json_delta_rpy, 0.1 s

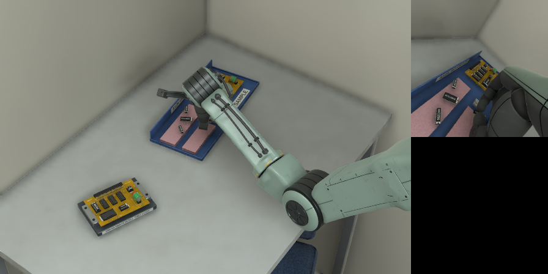R 717 -203 39, 5 -3 -100, 37 -93 4, 0, tips 22 44 128, 25 66 131, 8 52 81, -13 50 72. Base. Camera -57 782 1193, 45 -56 -69, -78 -63 1

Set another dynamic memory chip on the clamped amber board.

{"arm": {"position": {"x": 1.6, "y": 9.3, "z": 2.9}, "rotation": {"roll": -1.0, "pitch": -1.4, "yaw": 3.8}}}
